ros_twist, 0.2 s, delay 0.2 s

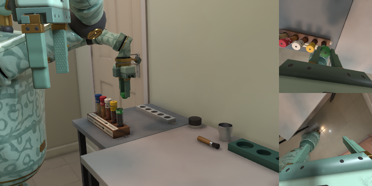R 346 -453 1192, 0 0 -100, 0 -100 0, 110. L 440 244 975, 0 0 -100, 50 -87 0, 31. Base. Camera 466 -880 1261, 3 97 -25, 100 -4 -3

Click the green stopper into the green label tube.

right_twist: {linear: {x: 0.000, y: 0.000, z: 0.000}, angular: {x: 0.00, y: 0.00, z: 0.00}}
right_gripper: {position: 0.110}
left_twist: {linear: {x: -0.017, y: -0.004, z: -0.044}, angular: {x: 0.00, y: 0.00, z: 0.00}}
left_gripper: {position: 0.021}
cmd_vel: {linear: {x: 0.000, y: 0.000}, angular: {z: 0.00}}
